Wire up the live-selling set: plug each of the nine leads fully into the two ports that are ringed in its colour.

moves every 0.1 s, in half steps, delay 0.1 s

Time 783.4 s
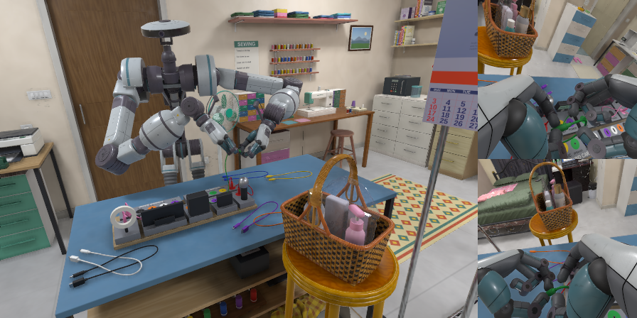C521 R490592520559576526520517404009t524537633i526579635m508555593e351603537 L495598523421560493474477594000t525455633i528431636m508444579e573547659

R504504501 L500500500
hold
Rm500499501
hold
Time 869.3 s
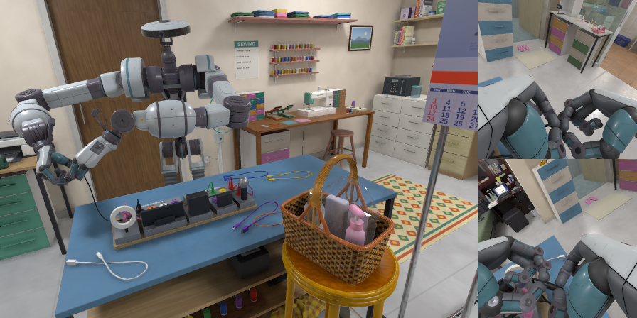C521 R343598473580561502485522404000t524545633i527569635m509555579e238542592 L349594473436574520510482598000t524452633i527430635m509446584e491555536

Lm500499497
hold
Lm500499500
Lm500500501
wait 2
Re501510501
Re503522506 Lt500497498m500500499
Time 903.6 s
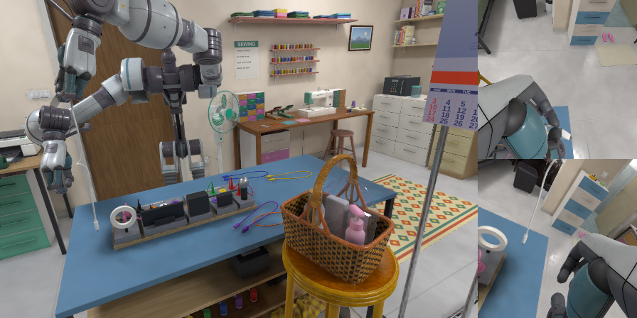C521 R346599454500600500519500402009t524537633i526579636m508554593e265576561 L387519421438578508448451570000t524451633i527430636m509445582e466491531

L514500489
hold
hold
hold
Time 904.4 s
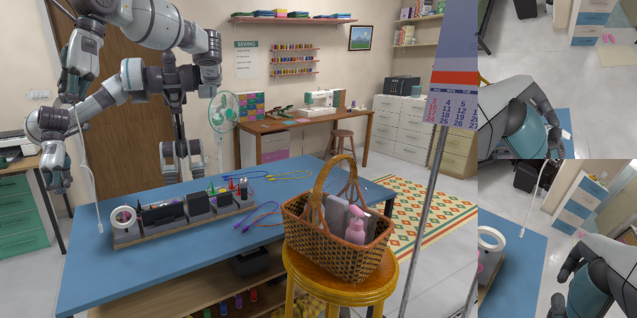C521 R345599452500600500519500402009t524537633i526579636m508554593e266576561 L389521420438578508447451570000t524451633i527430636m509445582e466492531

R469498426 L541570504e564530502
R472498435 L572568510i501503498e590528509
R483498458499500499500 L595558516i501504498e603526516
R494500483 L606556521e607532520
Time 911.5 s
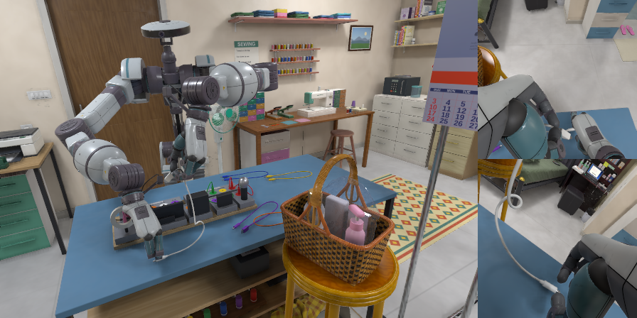C521 R425640420499600501551501414009t524537633i526579636m508554593e327569518 L447578431438578508448451570000t524451633i527430635m509445582e522521546

hold
hold
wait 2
R500500500
R501500499
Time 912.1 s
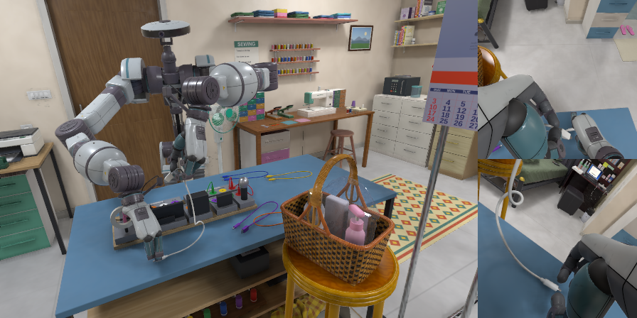C521 R425641420499600500551501414009t524537633i526579636m508554593e327570518 L447578431438578508448451570000t524451633i527430635m509445582e522521546

R504502496499498499500
R507504496
R508506494
R508506494
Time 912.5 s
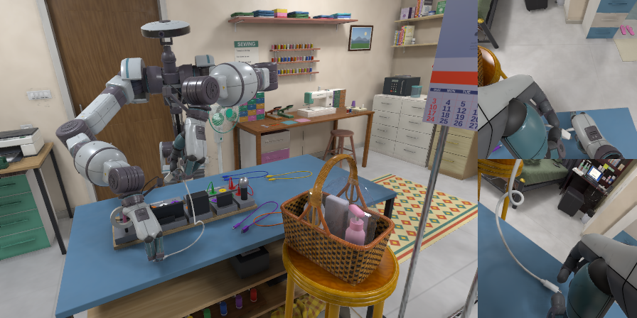C521 R426641419500600500552500415009t524537633i526579636m508554593e327570518 L447578431438578508448451570000t524451633i527430635m509445582e522521546

R507506493
R504508496
R503510497
R500512497
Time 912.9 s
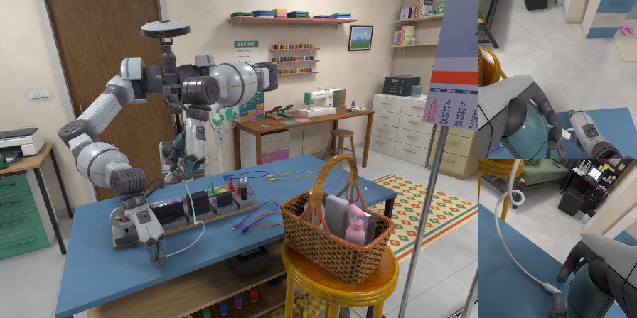C521 R427643418500600500552500415009t524537633i526579636m508554593e330571518 L447578431438578508448451570000t524451633i527430635m509445582e522521546

R501512499
R500512500
R501512501
R500512500
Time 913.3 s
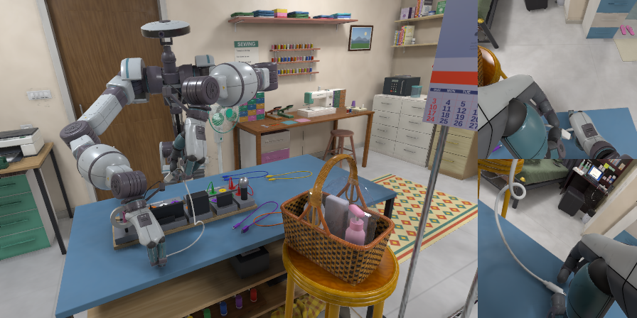C521 R427645418500600500552500415009t524537633i526579636m508554593e331572518 L447578431438578508448451570000t524451633i527430635m509445582e522521546

R500512500
R500512500
R500500500
hold
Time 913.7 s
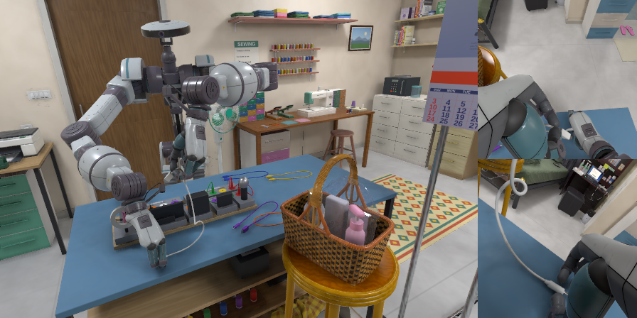C521 R427646418500600500552499415008t524537633i526578634m508554593e332573519 L447578431438578508448451570000t524451633i527430635m509445582e522521546

hold
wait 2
Ri499501501
hold
Rt500502500i500499500
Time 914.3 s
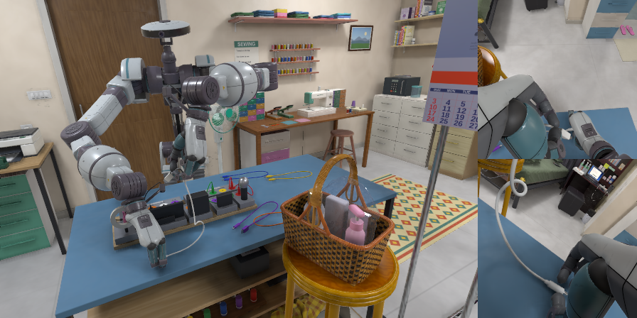C521 R427646418500600500552500415009t524537633i526578635m508554593e331573519 L447578431438578508448451570000t524451633i527430635m509445582e522521546

Rt500505500i500495500
Ri501495500
Ri500495500
Rt500503500i500495500
Ri500495500
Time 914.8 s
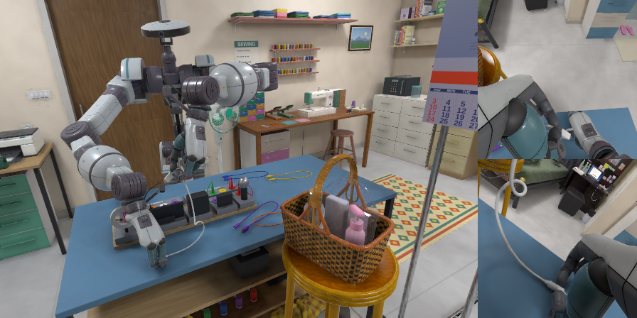C521 R427646418500600500552500415002t524542633i527574635m508554593e331573519 L447578431438578508448451570000t524451633i527430635m509445582e522521546

Rt500503500i500495500
Rt500499500i500499500
Rt500501499i500499499m500500499
Rt501502498i501498498m501499496
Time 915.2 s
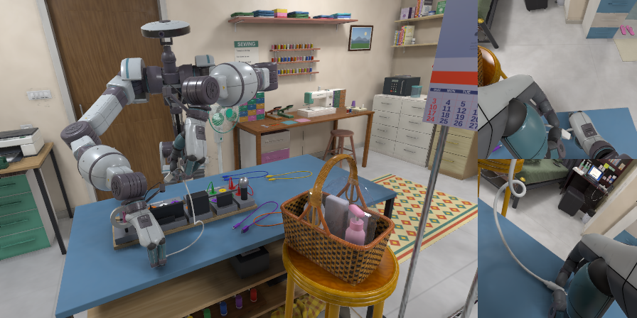C521 R427646418500600500552500415000t524543634i527570636m508554593e331572519 L447578431438578508448451570000t524451633i527430635m509445582e522521546

R500502500
R500502500t500503499i500497499m500500496
R500502500t500503499m500500496
R500504500m500500496
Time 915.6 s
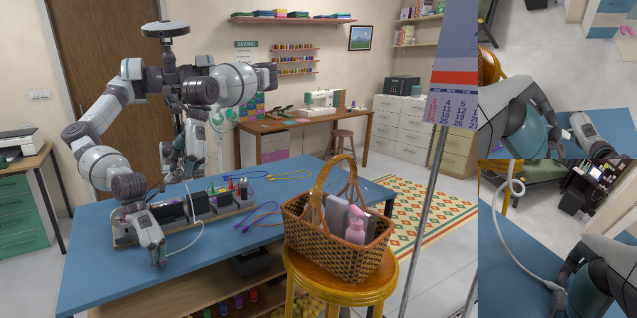C521 R427646418500600500552500415000t524544632i528569634m509553589e331573519 L447578431438578508448451570000t524451633i527430635m509445582e522521546

Rm500500496
Rm500500496
hold
Rm500501497
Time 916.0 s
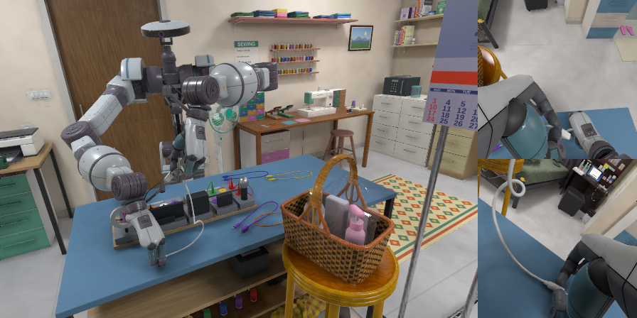C521 R427646418500600500552500415000t524544633i527569635m509554583e332573519 L447578431438578508448451570000t524451633i527430635m509445582e522521546

hold
R500502500
hold
hold
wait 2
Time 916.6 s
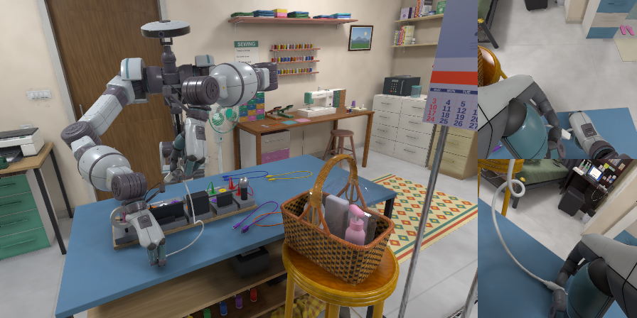C521 R427646418500600500552500415000t524544633i527569635m509555581e332573519 L447578431438578508448451570000t524451633i527430635m509445582e522521546

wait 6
Re501508504
Re504524510
Re508538517
Re511544520
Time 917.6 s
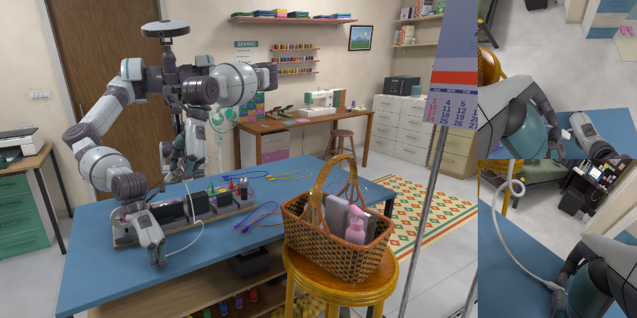C521 R427646418500600500552500415000t524544633i527569635m509555581e332575519 L447578431438578508448451570000t524451633i527430635m509445582e522521546

Re514542520
Re514538520
hold
hold
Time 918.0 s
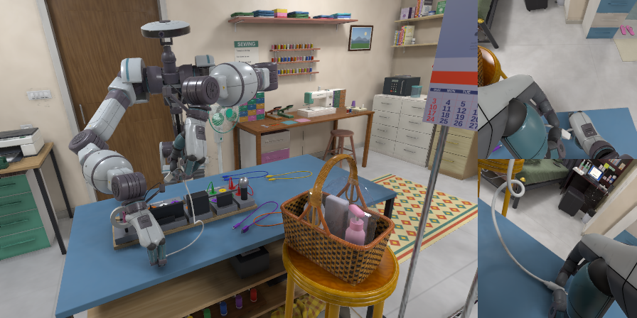C521 R427646418500600500552500415000t524544633i527569635m509555581e334583523 L447578431438578508448451570000t524451633i527430635m509445582e522521546

hold
hold
R499484499t501504499i500497499
R497464500t502506498i501495498m500501499
R496430501
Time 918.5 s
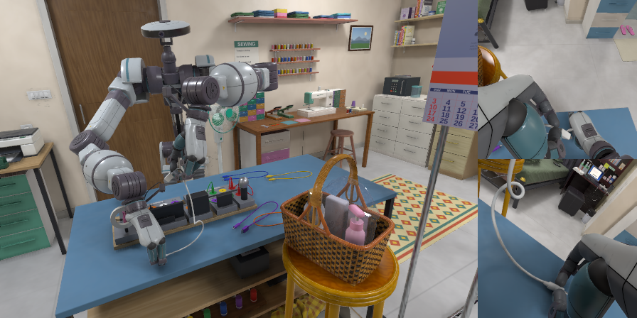C521 R427645418500600500552500415000t524544633i527569635m509555581e335583523 L447578431438578508448451570000t524451633i527430635m509445582e522521546

R496408507t501506498m500501498
R493386510506508494500
R490380513513514487500i501494497
R487374513516518484500
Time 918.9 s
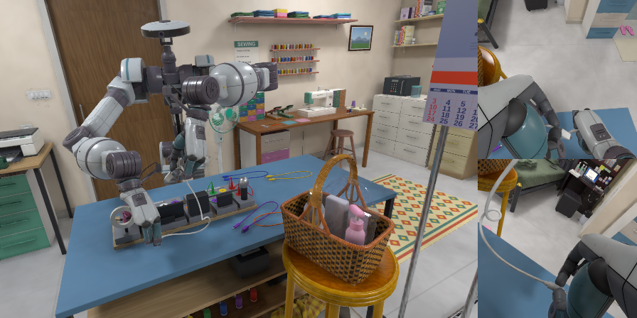C521 R426626419503600502549500413000t524545633i527569635m509556579e330579522 L447578431438578508448451570000t524451633i527430635m509445582e522521546

R489374514516518484500e476460487
R487374516516518484500e476458487
R489372514516520482500e479458487
R487374516516520482500
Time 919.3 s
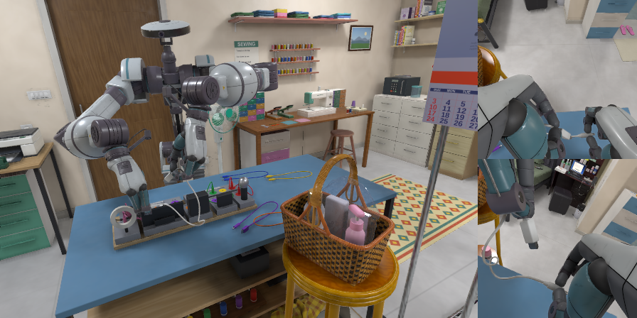C521 R424600423515598510538504408000t524545633i527569635m509556579e325571520 L447578431438578508448451570000t524451633i527430635m509445582e522521546

R484374516514518483500 L499498501
R473380521513518482500 L496486504499508496500
R455390525513518482500 L491470508499518490500
R425416535513518482500 L479450516499530484500
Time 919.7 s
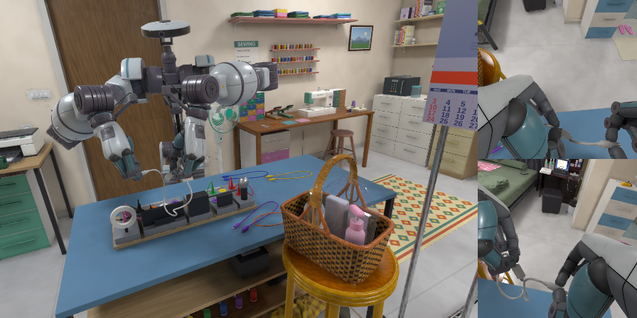C521 R419572427531594516524509403000t524545633i527569635m509556579e318564518 L447575432441580511451453573000t524451633i527430635m509445582e522520546

R399444544511518480500e407504537 L460440523497540480500
R381478548511520480500e387518556 L432448520493548476500
R374494549510518479500 L405462513490554473500
R374506549510518479500 L388480504487556473500e422470462
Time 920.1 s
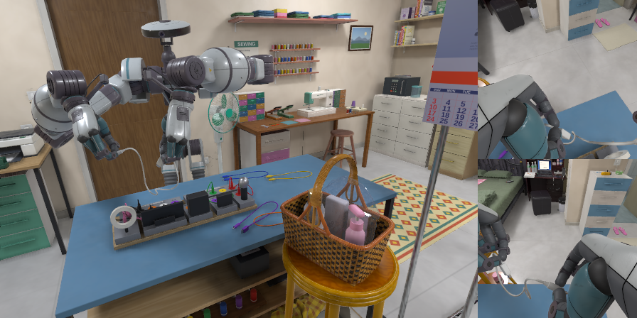C521 R402564435544588517514512402000t524545633i527569635m509556579e303565525 L438566435456587522466462586000t524451633i527430635m509445582e518514544

R374510546510518479500 L387494500486556475500e421478463
R377508546509518480500 L388498498483556477500e425486467
R377506549507518479500 L390500500480556480500t501496498i501504498e429494472
R378504551506518477500 L390498503477556483500t501495498m500500499e434494476
